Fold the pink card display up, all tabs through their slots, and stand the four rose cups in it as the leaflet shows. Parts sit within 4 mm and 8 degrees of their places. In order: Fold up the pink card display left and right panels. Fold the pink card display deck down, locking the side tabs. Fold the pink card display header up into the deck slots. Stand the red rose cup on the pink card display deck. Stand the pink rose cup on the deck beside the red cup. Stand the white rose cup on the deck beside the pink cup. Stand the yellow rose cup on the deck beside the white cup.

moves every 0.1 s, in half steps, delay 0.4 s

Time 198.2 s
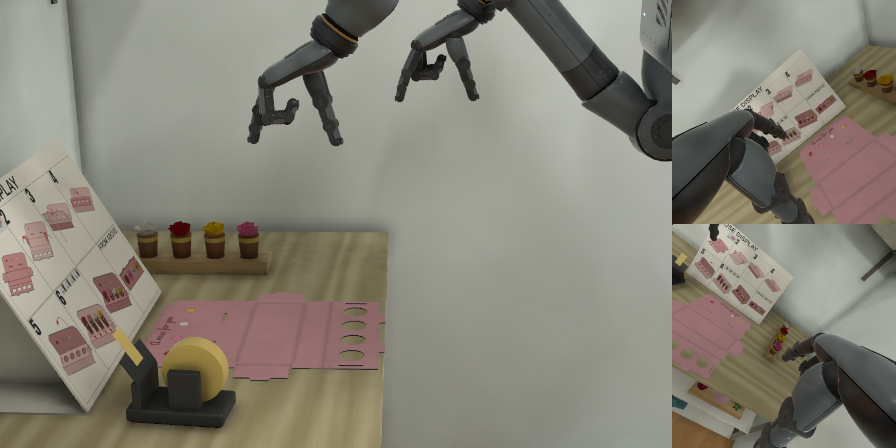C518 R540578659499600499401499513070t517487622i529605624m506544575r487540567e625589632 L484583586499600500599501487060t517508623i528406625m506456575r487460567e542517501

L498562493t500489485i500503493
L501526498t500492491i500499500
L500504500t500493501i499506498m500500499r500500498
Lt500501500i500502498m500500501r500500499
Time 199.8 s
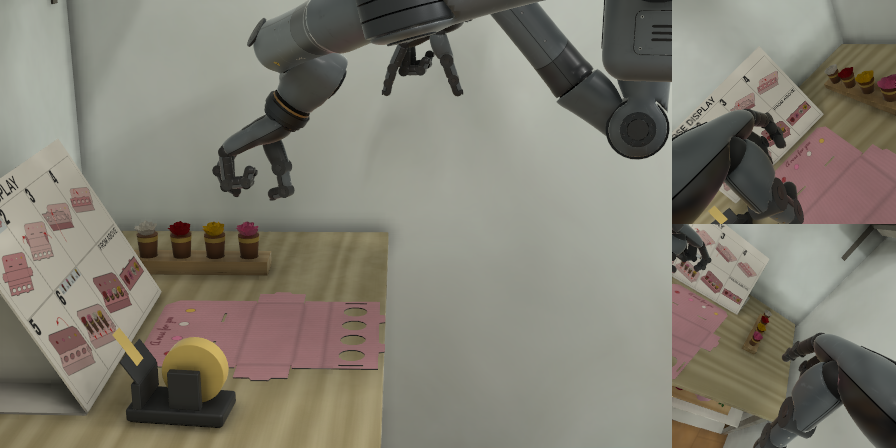C518 R535579677500600499404501528070t517487622i529605624m506544575r487540567e616589637 L466607611500600499596500473028t517484608i527423609m506456575r487460567e515527522

hold
hold
hold
hold
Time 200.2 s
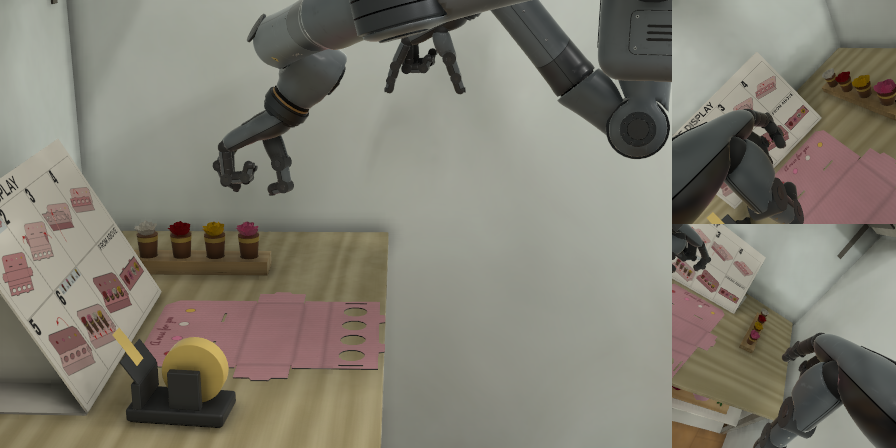C518 R538577675499600500404499527070t517487622i529605624m506544575r487540567e616589637 L470604609499600500596501473028t517485608i527423609m506456575r487460567e515527521

hold
hold
R500502500 L500502500
R495516502e500514500 L495516502e500514500
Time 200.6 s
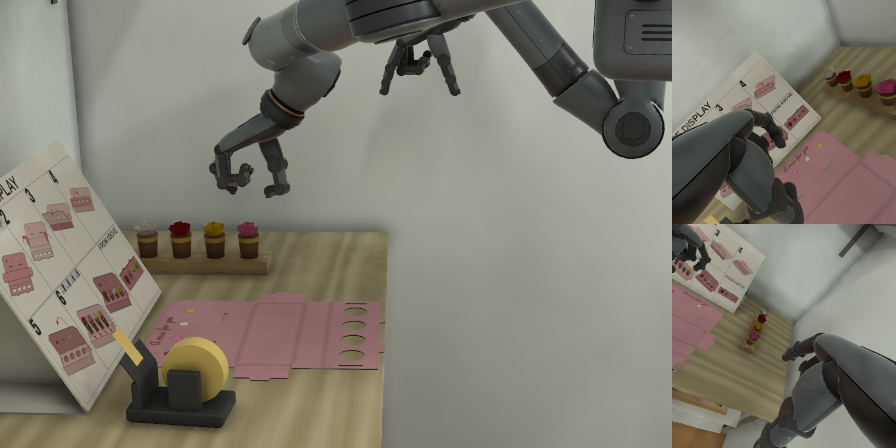C518 R535579676500600499404500527070t517487622i529605624m506544575r487540567e616589637 L467606610500600500596500473028t517485608i527423609m506456575r487460567e515527522

R495532502e497530501 L497532503e500530500
R500538500e497540501 L500538500e500540500
R503534499e497538501 L503534499e500538500
R503524499e497528501 L503524499e500526500
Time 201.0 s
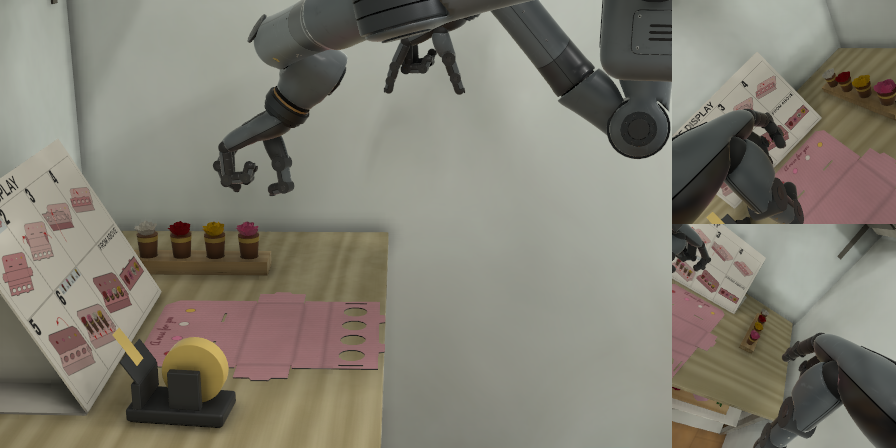C518 R536580676499600499404499527070t517487622i529605624m506544575r487540567e617590636 L468607610499600500596501473028t517485608i527423609m506456575r487460567e515529522

L500510500
hold
hold
hold
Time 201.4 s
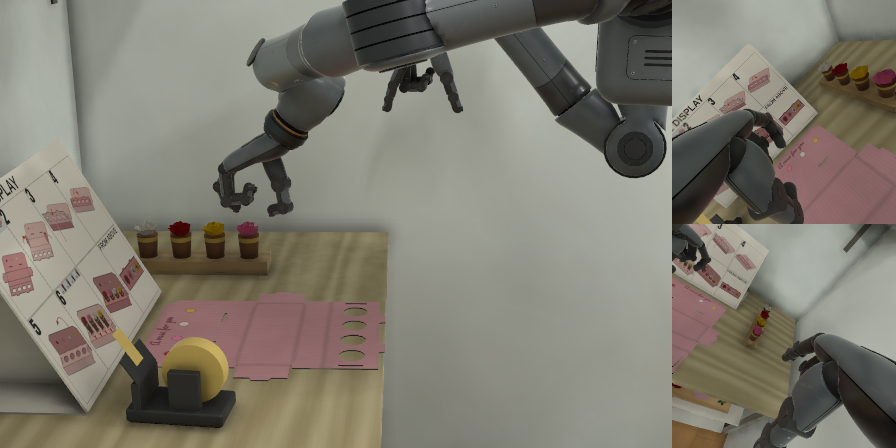C518 R536587676499600499404499527070t517487622i529605624m506544575r487540567e616598637 L469614610499600500596501473028t517485608i527423609m506456575r487460567e515536522

hold
hold
L506502502503498497500
L519508507510494491500
L535514510517488481500
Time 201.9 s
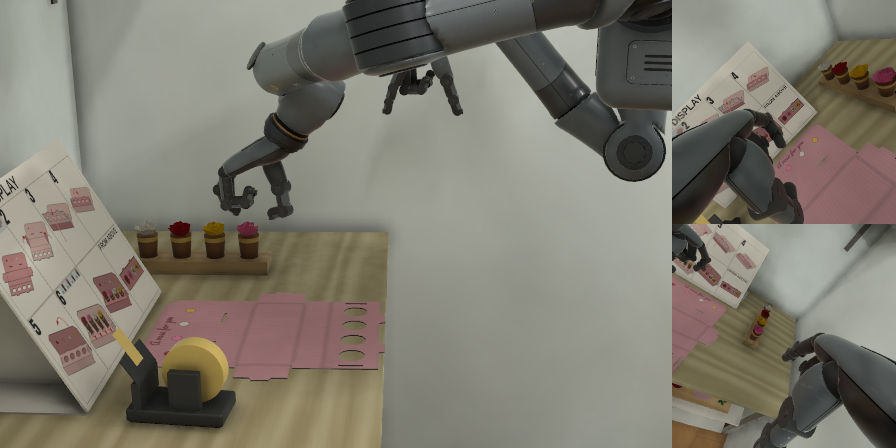C518 R536587676499600499404499527070t517487622i529605624m506544575r487540567e616598637 L468615610499600500596501473028t517485608i527423609m506456575r487460567e515536522

L550516516526480473500e507514486
L563516520534474465500e510518482
L574514524539466455500e515524476
L581506529543458445500e518530473
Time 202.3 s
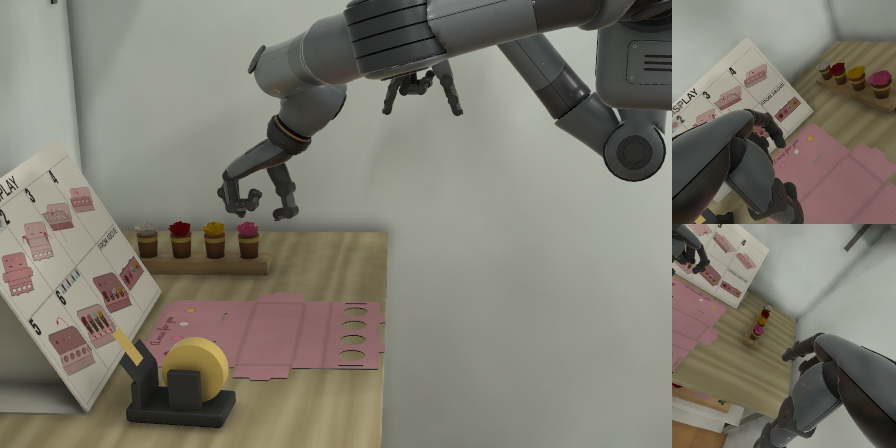C518 R536587676499600499404500527070t517487622i529605624m506544575r487540567e616598637 L473616611507600507597495477028t517485608i527423609m506456575r487460567e516538520

L582496531548450436500e522532468
L582484531551442429500e526532463
L575470529550432420500e532534458
L562458524549424409500e537536456
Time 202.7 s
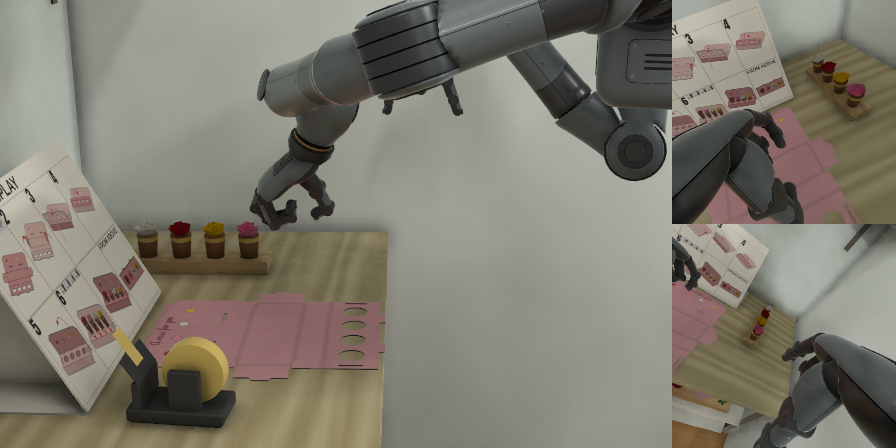C518 R536587676499600499404500527070t517487622i529605624m506544575r487540567e616598637 L489619618532586540594467497028t517485608i527423609m506456575r487460567e519543515

L543452515547420402500e541534455
L526450505544416395500e546534453
L505452491540412387500e552532450
L489460477538410382500e553528451
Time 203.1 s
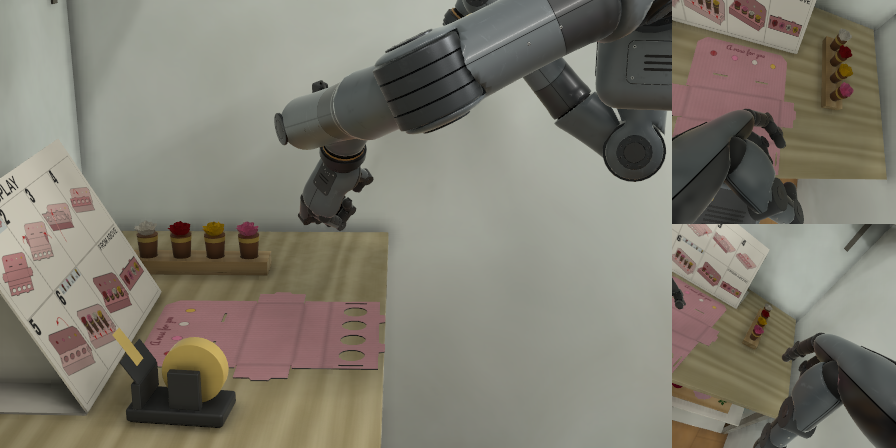C518 R536587676499600499404500527070t517487622i529605624m506544575r487540567e616598637 L506611626538539584554417514028t517485608i527423609m506456575r487460567e525550507

L477474464534410380500e555522452
L471492449531412377500e558520455
L469508438530414375500
L472524430528414374500
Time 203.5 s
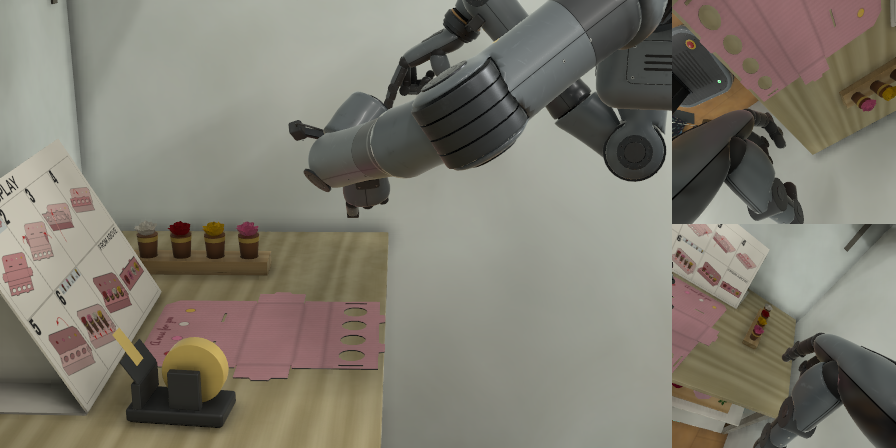C518 R536587676499600499404500527070t517487622i529605624m506544575r487540567e616598637 L506600625486497599468405493028t517485608i527423609m506456575r487460567e536556497

L482538426526420378500
L493548425524424383500
L503554425521426387500
L515556429519430392500
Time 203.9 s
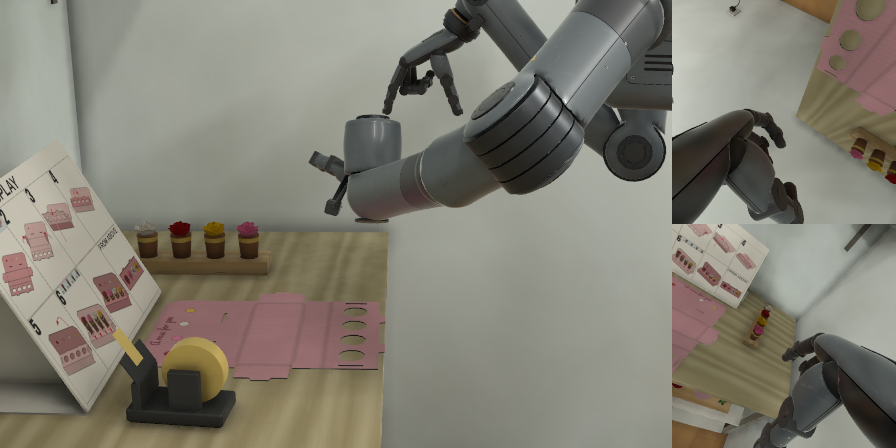C518 R536587676499600499404500527070t517487622i529605624m506544575r487540567e616598637 L498602611432522570427470438028t517485608i527423609m506456575r487460567e548559487

L523554434518436402500
L532550441516442412500
L533544450512448424500
L534540459509454433500
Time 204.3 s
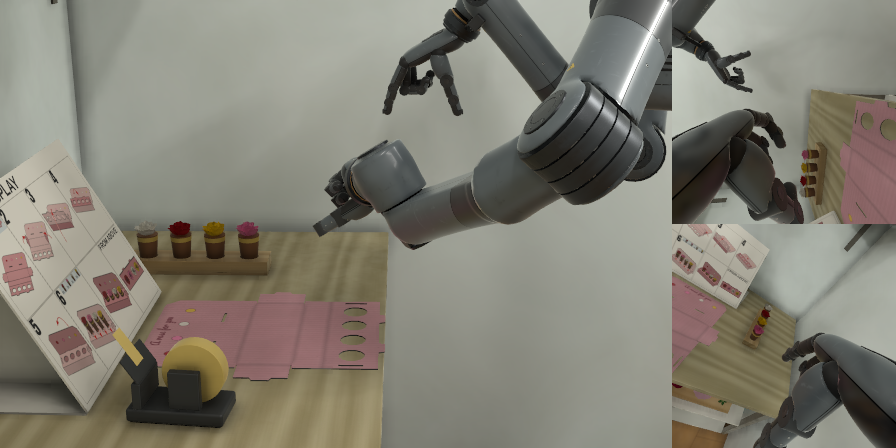C518 R536587676499600499404500527070t517487622i529605624m506544575r487540567e616598637 L499615594443572540475532408028t517485608i527423609m506456575r487460567e559558480

L531532466507462443500
L529526472506468453500
L523518478503476467500
L515510488501486479500
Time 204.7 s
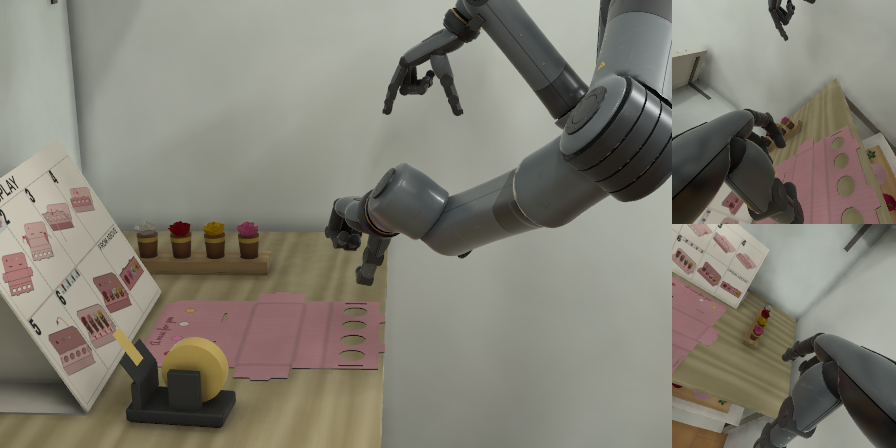C518 R536587676499600499404499527070t517487622i529605624m506544575r487540567e616598637 L507625582481592533536538415028t517485608i527423609m506456575r487460567e566556476

L508504496501494490500
L503502499
hold
hold
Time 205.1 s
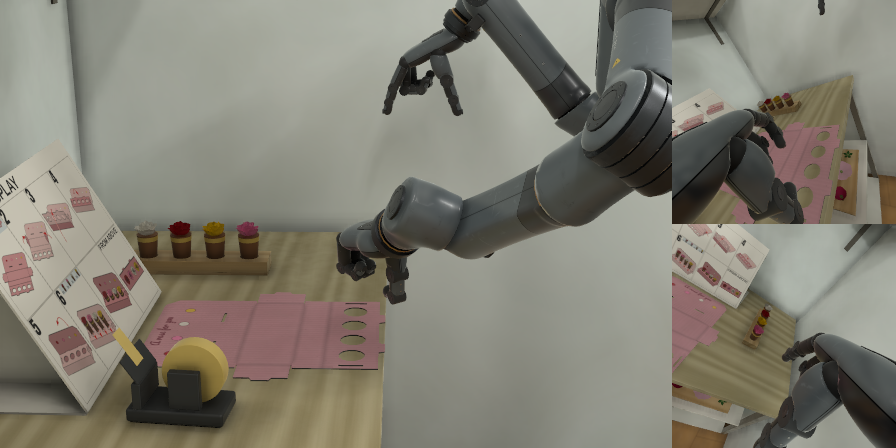C518 R536587676499600499404499527070t517487622i529605624m506544575r487540567e616598637 L513630577500594534560527425028t517485608i527423609m506456575r487460567e569555474

R496500499
R476500489501496503500e496502511
R440504470499490508500e494502530
R405512445498482512500e488502551
R383524418498478512500e483500571
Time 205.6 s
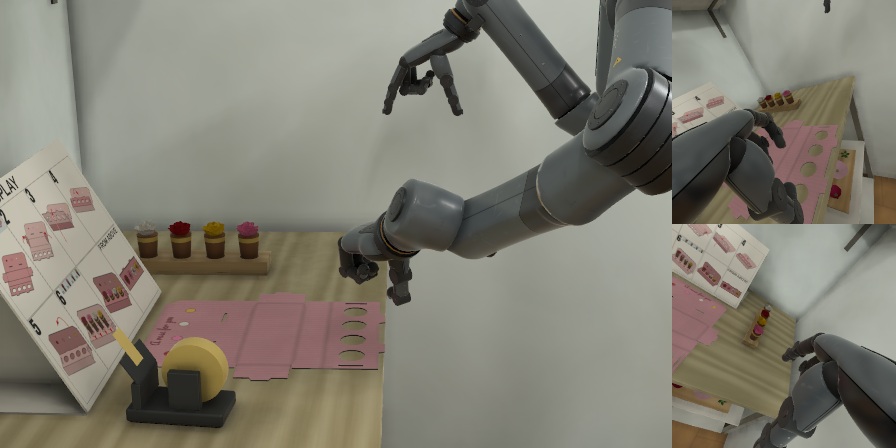C518 R536587676499600499404500528070t517487622i529605624m506544575r487540567e616598637 L513630577501594535561527425028t517485608i527423609m506456575r487460567e570555474

R376546396494476511500e478494586
R389574388490476505500e477486594
R413602399487480500500e476478598
R441622426487488493500e479472594
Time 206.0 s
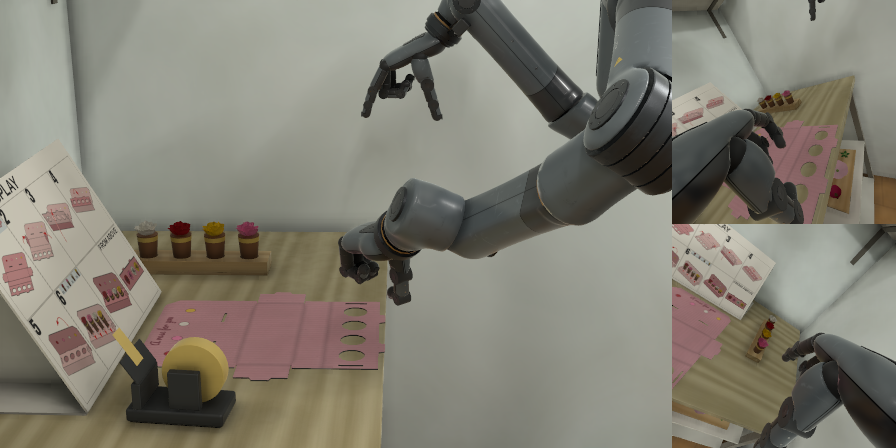C518 R521589667494600498402494518070t517487622i529605624m506544575r487540567e613598647 L513630577501594535561527425028t517485608i527423609m506456575r487460567e570555474

R467630461489496490500e481466589
R487620493491502488500e486466576
R499598515493506489500e490470558
R502566520496506492500e495478538
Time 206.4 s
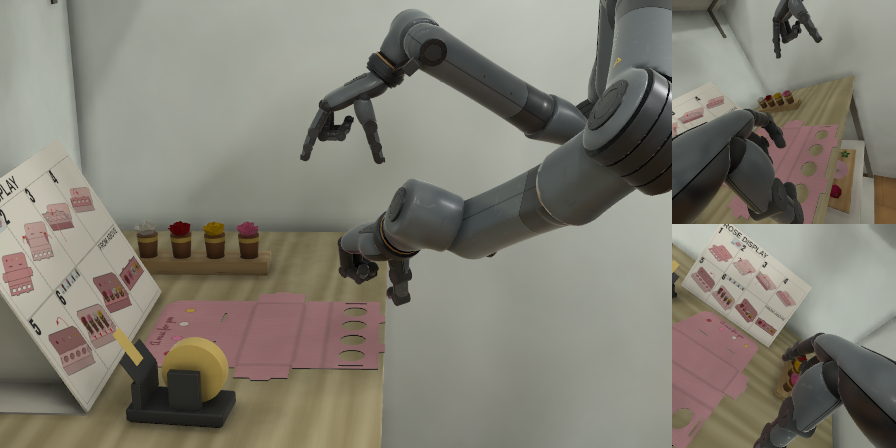C518 R499608644495599491400495503070t517487622i529605624m506544575r487540567e607593668 L513630577501594535561527425028t517485608i527423609m506456575r487460567e570555474

R502532513e498488518
hold
hold
hold
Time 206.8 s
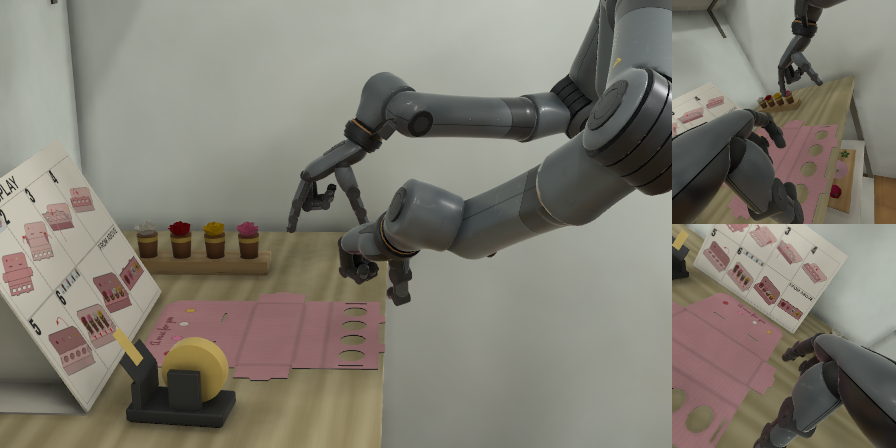C518 R496631643504599487400505505070t517487622i529605624m506544575r487540567e604587681 L513630577501594535561527425028t517485608i527423609m506456575r487460567e570555474

L500500500
R506504494t500505502i499490502 L499504502497492497500
R518510479t500511502i499484500 L499514504494480494500
R527516467t500511501i499485498 L501518504492472493500e550558520
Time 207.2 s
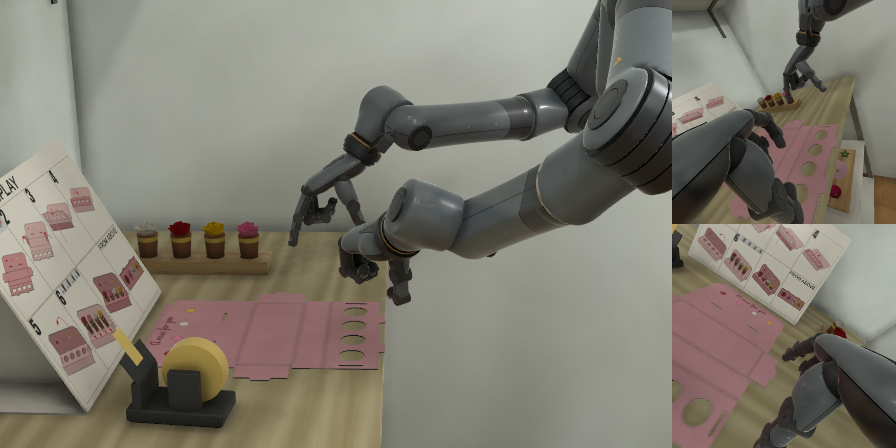C518 R497634644504599486400505506070t517487622i529605624m506544575r487540567e604587682 L513630577501594535561527425028t517485608i527423609m506456575r487460567e570555474

R529516466t500511500i499488492 L501520503490470492500e553562525
R528516468498500499500t500509496i499489486 L501520504491470490500
R526516469t500512489i499490487 L499520504493470491500
R524518468t500512485i500497493 L499520504490470492500
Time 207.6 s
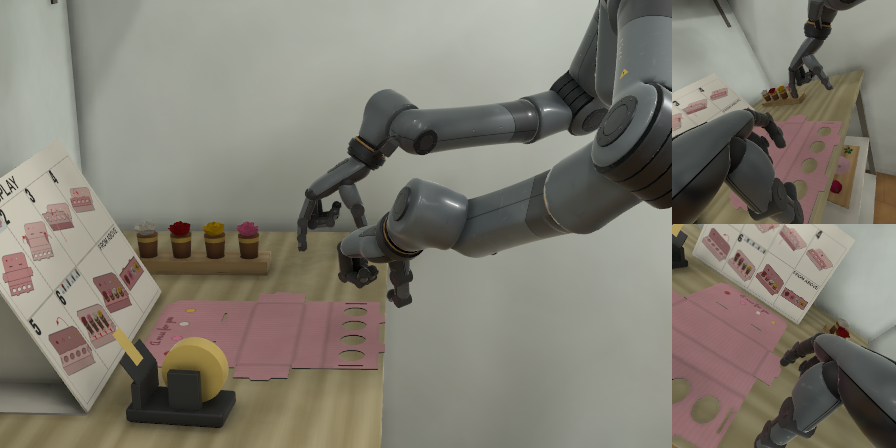C518 R500636640504599486400505506053t517497624i528590624m506544575r487540567e606588680 L513633578501595531571521433028t517485608i527423609m506456575r487460567e575562476

R527518467t500510492i500499500 L501522504490470492500
R526518469t500509501i499491497m500500498r500501498 L500520506490470492500
R523518472t500501497i500499499m500500501r500501500 L498520506491470490500
R519520477t500502498i500497499m500500499 L499522504491470490500
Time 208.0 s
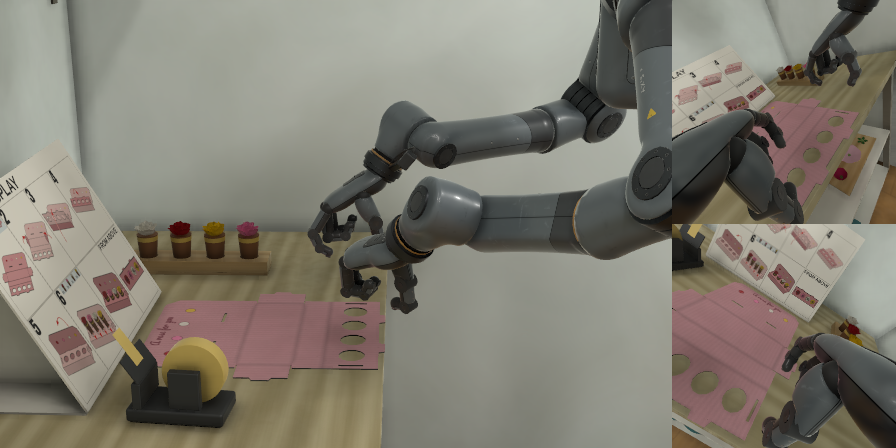C518 R506639633504599485400505506033t517511614i527577610m506544575r487540567e611591677 L513637578501597525586512450028t517485608i527423609m506456575r487460567e585573483

R518522479t500498495i501505501m500500501r500500501 L498524506490470492500
R515522482 L500528506492472493500
R508524488 L500530506492474493500
R503526497i500501500 L499538504492478493500
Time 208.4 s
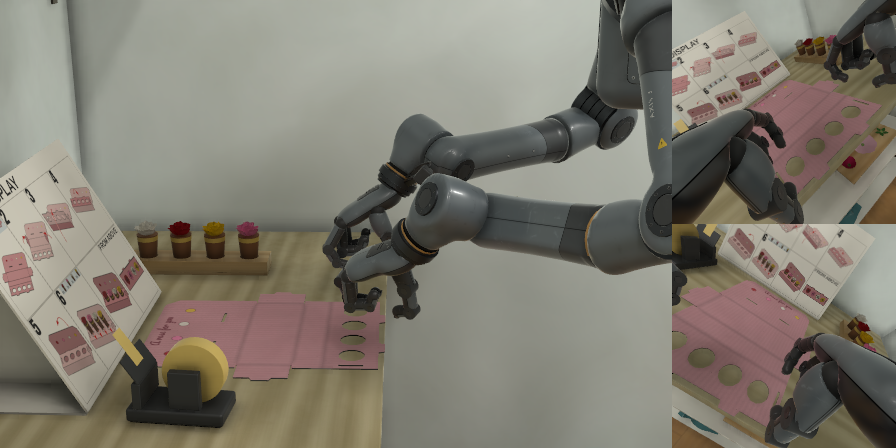C518 R511643627504599485400505506025t517517610i527575609m506544575r487541566e614592673 L513642579503598519595503470028t517485608i527423609m506456575r487460567e590583492

R503528499 L499546502496484494500
R501520498 L500538500497490497500
R501508498 L500518500
hold
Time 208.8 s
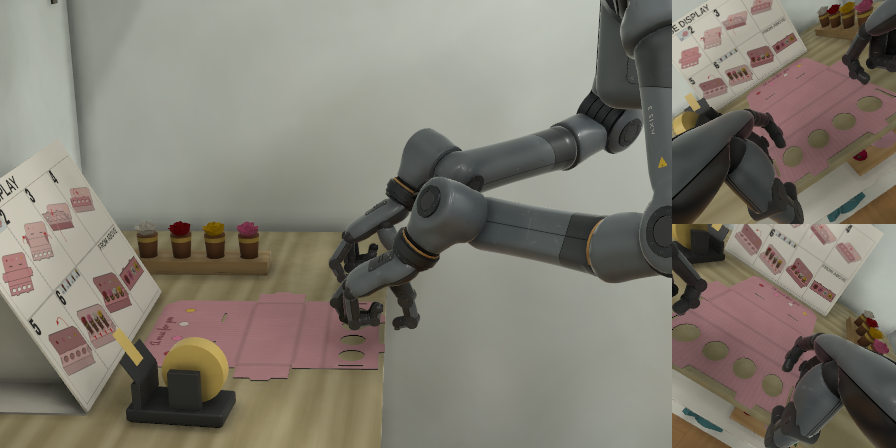C518 R513649624504599485400505506028t517516608i527577609m506544575r487541566e616593671 L513649580506599514599496490028t517485608i527423609m506456575r487460567e593589502

hold
hold
R504512501 L500508500
R508524501500502500500 L500516500
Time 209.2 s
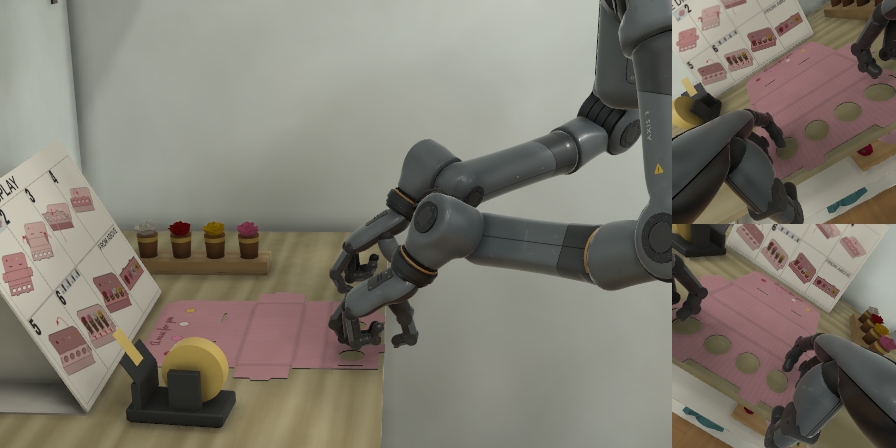C518 R513652624505599485400505506028t517516608i527577609m506544575r487541566e616594670 L512654580506599513600494494028t517485608i527423609m506456575r487460567e593591505

R511530500 L499516502500502500500
R511528500e504500499 L497516501
R506522502 L498518499
R503518503 L504516501e500500500
